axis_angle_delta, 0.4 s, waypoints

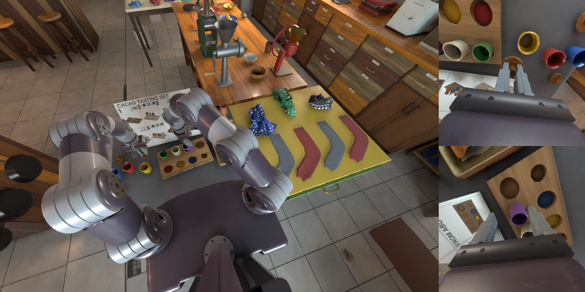R 492 15 117, 3 -18 -98, -98 18 -6, 68. L 471 268 131, 0 0 -100, 2 100 0, 15. Base. Camera 6 -18 844, 47 -15 -87, -30 -96 0

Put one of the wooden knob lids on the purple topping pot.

right position: -0.6 3.8 -1.6; rotation: -0.22 0.33 0.92 10.6
left position: 0.1 1.4 -0.3; rotation: 1.00 0.04 0.02 0.2; gripper: 1.3
